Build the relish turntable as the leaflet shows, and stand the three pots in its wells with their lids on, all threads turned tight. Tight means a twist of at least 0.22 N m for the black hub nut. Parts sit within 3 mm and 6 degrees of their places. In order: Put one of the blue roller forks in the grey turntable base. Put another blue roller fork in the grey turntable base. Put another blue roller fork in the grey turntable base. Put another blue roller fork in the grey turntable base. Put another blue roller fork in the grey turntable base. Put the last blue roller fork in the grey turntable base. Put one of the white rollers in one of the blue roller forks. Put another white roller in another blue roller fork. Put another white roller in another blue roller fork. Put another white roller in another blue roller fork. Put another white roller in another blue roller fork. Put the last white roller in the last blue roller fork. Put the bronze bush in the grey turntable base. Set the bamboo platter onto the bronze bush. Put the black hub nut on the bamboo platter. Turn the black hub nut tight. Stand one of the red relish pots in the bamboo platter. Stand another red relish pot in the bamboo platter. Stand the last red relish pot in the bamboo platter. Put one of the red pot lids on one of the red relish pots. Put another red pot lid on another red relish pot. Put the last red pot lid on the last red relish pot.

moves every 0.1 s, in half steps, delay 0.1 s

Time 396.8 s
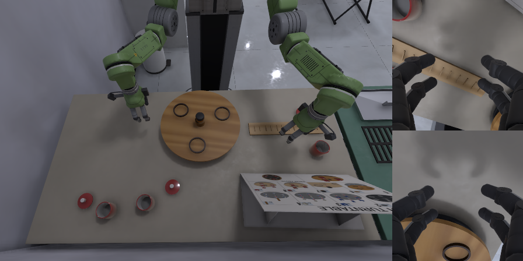C565 R440671354500600499480500598061t518462646i518539646m482538647r482462646e466621426 L595666323500600501412500453059t518538647i518462647m482462647r482538647e578611397

L615522472498486500500
L602524476498488498500
L586524480498490498500
L560522487498492498500
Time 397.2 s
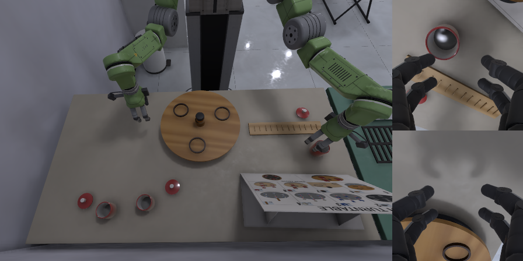C565 R440671354500600500480500598061t518462646i518539646m482538647r482462646e466621426 L617671318499600501416500445059t518538647i518462647m482462647r482538647e588608389

L536518493498494498500
L514510496
L502502500
hold
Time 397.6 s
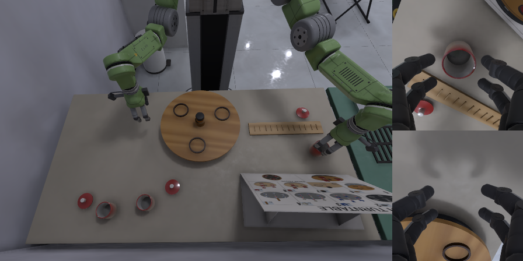C565 R440671354500600500480500598061t518462646i518539646m482538647r482462646e466621426 L622674317500600500418500443059t518538647i518462647m482462647r482538647e591607387

hold
hold
hold
L498500500
L496500500
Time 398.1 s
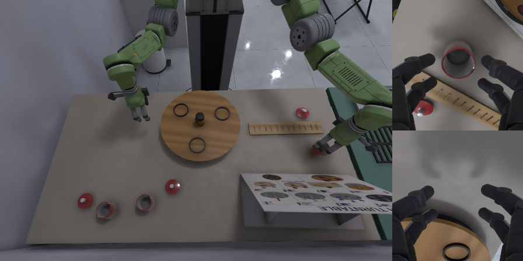C565 R440671354500600500480500598061t518462646i518539646m482538647r482462646e466621426 L622674316500600500418500443059t518538647i518462647m482462647r482538647e590607387

L496500502
hold
hold
hold
Re498512494 L500512502e502514496
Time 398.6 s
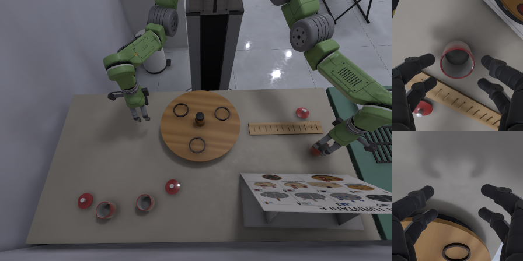C565 R440671354500600500480500598061t518462646i518539646m482538647r482462646e466621426 L621674316500600500418500443059t518538647i518462647m482462647r482538647e590607387

L500526502
L500532502
L500528500
L500528504
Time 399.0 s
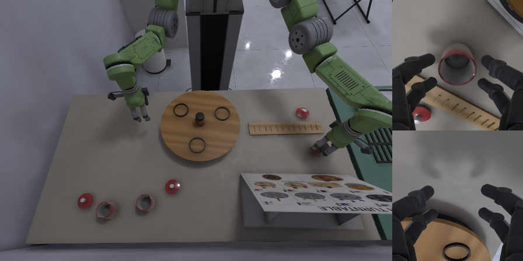C565 R440671354500600500480500598061t518462646i518539646m482538647r482462646e466622426 L621680316500600500418500443059t518538647i518462647m482462647r482538647e590610387

L500518502500500500500t500497500i500503500m500503500r500497500
L500510502t500491500i500508500m500508500r500492500
Lt500488500i500512500m500512500r500488500
Lt500498499i500504499m500504499r500496499
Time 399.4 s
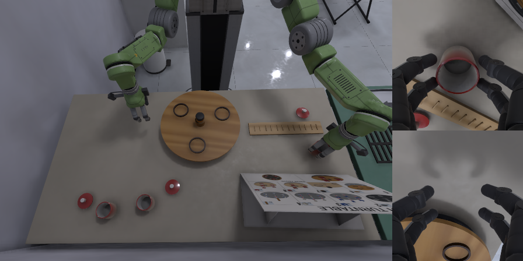C565 R440671354500600500480500598061t518462646i518539646m482538647r482462646e466622426 L621683316500600500418500443045t518530647i518469647m482469647r482532647e591610386

Lt500492498i500513497m500513497r500487497
Lt500485496i500521494m500521494r500480494
Lt500481494i500527491m500526491r500473491
hold
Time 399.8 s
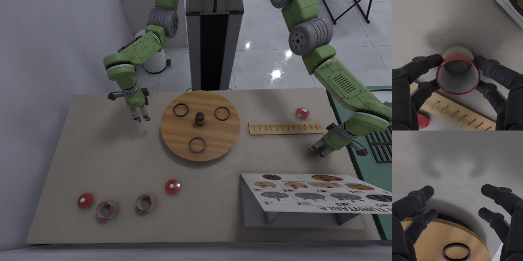C565 R440671354500600500480500598061t518462646i518539646m482538647r482462646e466622426 L621683316500600500418500443038t518527646i518473646m482473646r482528646e591610386

hold
L498490502t500483495
L496480502
L488472506
L474468513
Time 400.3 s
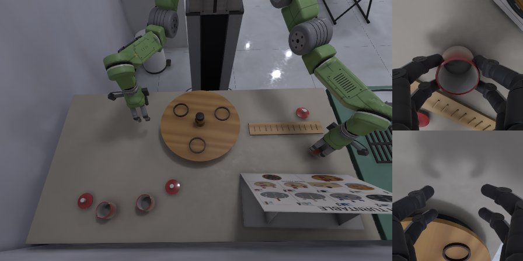C565 R440671354500600500480500598061t518462646i518539646m482538647r482462646e466622426 L621681316500600500418500443038t519527646i518473646m482474646r482527646e590610387

L450464523
L425462533
L401464542
L387466548
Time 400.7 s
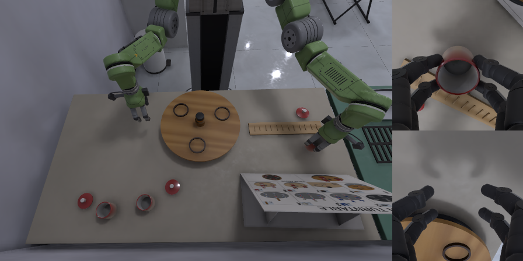C565 R440671354500600500480500598061t518462646i518539646m482538647r482462646e466622426 L610674321500600500418500443038t519527646i518473646m482474646r482527646e582614396

L379470552
L379474552
L379480552
L379484552
